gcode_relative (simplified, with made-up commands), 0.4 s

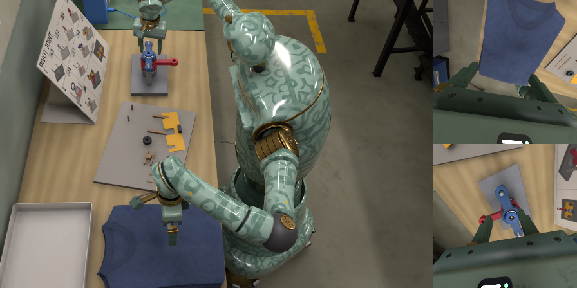R 438 -352 961, 1 -2 -100, 97 -22 2, 54. L 438 415 1024, 0 0 -100, 0 -100 0, 110. Base. Camera 500 1082 2164, -15 -62 -77, -99 15 7

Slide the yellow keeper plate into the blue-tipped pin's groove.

T1 G91 G1 X-22.1 Y84.1 Z-1.3 A-0.4 B-0.9 C-20.1 S54.4
